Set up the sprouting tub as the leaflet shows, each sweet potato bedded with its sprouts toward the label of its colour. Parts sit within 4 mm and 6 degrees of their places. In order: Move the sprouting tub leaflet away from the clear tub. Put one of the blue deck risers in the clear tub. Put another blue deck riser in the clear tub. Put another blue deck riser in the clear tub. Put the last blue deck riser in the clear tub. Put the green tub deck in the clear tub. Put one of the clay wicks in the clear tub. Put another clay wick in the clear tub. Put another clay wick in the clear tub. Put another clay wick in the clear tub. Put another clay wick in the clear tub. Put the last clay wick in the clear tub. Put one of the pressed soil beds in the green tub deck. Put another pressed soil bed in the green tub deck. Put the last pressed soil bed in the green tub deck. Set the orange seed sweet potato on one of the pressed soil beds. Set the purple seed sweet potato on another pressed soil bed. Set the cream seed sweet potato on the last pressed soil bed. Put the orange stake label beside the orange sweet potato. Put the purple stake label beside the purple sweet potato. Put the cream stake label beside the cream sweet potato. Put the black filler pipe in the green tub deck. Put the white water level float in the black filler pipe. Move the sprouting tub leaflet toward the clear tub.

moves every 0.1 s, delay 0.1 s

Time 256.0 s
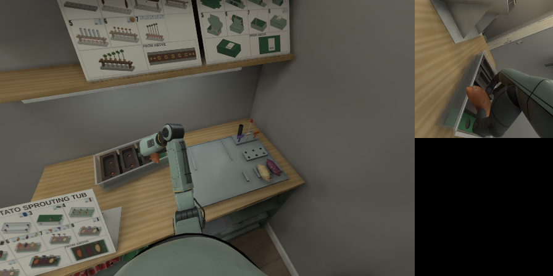C546 R427661382487586549404501473023t523527629i524585631m508554576r487551568e482652294

R460495496500498501500
R460496496
R461496496t502515495
R461496496500499500500
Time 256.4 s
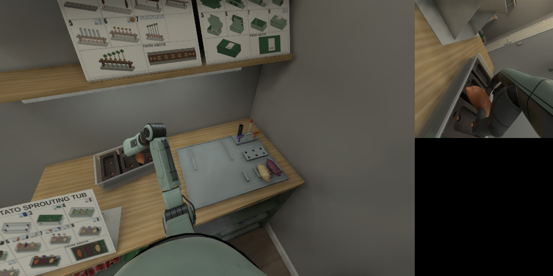C546 R409660380487586549404501471023t523527629i524585631m508554576r487551568e474649296

R460497496
R460498497500499501500
R460499496
R461500496500499501500
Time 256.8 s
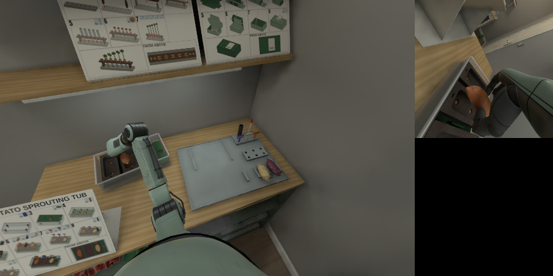C546 R391659378486587548405501470023t523527629i524585631m508554576r487551568e465645298

R461502496
R463506497500499500500
R466511497500499500500
R474514497
